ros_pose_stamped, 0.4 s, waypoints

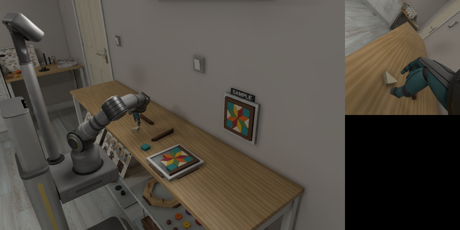R 421 152 61, 0 4 -100, 15 99 4, 29, tips 12 11 105, 13 67 105, 5 36 62. Base. Camera -152 -1101 764, 50 75 -44, 82 -57 -5
pose: {position: {x: 0.4205, y: 0.1519, z: 0.0608}, orientation: {x: -0.076, y: -0.997, z: -0.020, w: 0.004}}
gripper: {position: 0.0286}
thumb: {thumb_x: 0.0124, thumb_y: 0.0108, thumb_z: 0.1046}
index: {index_x: 0.0127, index_y: 0.0674, index_z: 0.1053}
middle: {middle_x: 0.0053, middle_y: 0.0365, middle_z: 0.0623}
base: {forward: 0.0000, left: 0.0000, turn_left: 0.000}

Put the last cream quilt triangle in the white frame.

pose: {position: {x: 0.4152, y: 0.1631, z: 0.0480}, orientation: {x: -0.060, y: -0.998, z: -0.017, w: -0.003}}
gripper: {position: 0.0289}
thumb: {thumb_x: 0.0125, thumb_y: 0.0105, thumb_z: 0.1045}
index: {index_x: 0.0127, index_y: 0.0676, index_z: 0.1053}
middle: {middle_x: 0.0053, middle_y: 0.0365, middle_z: 0.0628}
base: {forward: 0.0000, left: 0.0002, turn_left: 0.000}
